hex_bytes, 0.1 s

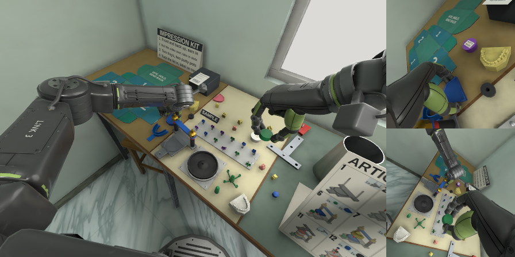R 159 288 227, -1 100 -1, -65 0 76, 19, tips 14 29 124, 24 63 125, 6 64 125, -11 43 56, -22 41 51. L -87 543 509, 0 100 0, 62 0 -78, 53, tips 15 -13 125, 23 -82 125, 7 -80 125, -9 -40 59, -21 -40 54. Base. Camera 562, 0 77 64, 100 0 0

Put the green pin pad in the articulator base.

800800800800800800F2C8128007FF8008008008008008008008008008008008007F97FC78C8008008009A68008008008008008008008008007F47F37F3800800800800800800
